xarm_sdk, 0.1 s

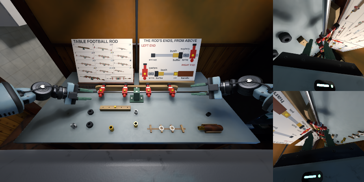R 492 -341 1041, 43 70 -57, -80 1 -60, 38. L 488 290 1002, 41 -70 -59, 63 -24 73, 38. Base. Head 0 46. Camera 113 0 1429, 69 0 -72, 0 -100 0
right.set_servo_cartesian([492.3, -340.9, 1040.9, -133.5, 34.4, -60.0])
right.set_gripper_position(292)
left.set_servo_cartesian([488.1, 290.0, 1002.3, 128.6, 20.0, 45.9])
left.set_gripper_position(291)
base.move(0.0, 0.0, 0.0)
head.move(-0.1, 46.2)

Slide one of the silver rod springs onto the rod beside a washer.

right.set_servo_cartesian([492.4, -340.9, 1040.9, -133.5, 34.4, -60.0])
left.set_servo_cartesian([460.2, 301.9, 999.6, 127.6, 4.0, 33.6])
left.set_gripper_position(314)
base.move(0.1, 0.0, 0.0)
